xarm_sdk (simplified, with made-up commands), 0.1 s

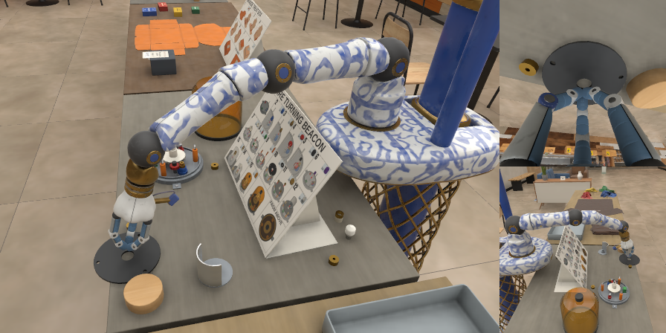R 750 210 40, 28 10 -95, 15 98 15, 0, tips 0 -8 147, 6 3 147, -7 3 147. Base. Camera 635 848 722, -20 -77 -60, -97 23 4
arm.set_servo_cartesian([750.3, 210.0, 40.0, 171.3, 15.3, 168.9])
arm.set_gripper_position(0)
arm.move_thumb(0.0, -8.2, 146.7)
arm.move_index(5.6, 3.0, 147.4)
arm.move_middle(-6.9, 3.3, 147.2)
base.move(0.0, 0.0, 0.0)

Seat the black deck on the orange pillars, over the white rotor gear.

arm.set_servo_cartesian([751.3, 210.7, 37.6, 171.1, 15.5, 168.8])
arm.move_thumb(0.0, -4.1, 144.5)
arm.move_index(0.1, -1.0, 144.1)
arm.move_middle(-1.9, 0.3, 144.2)
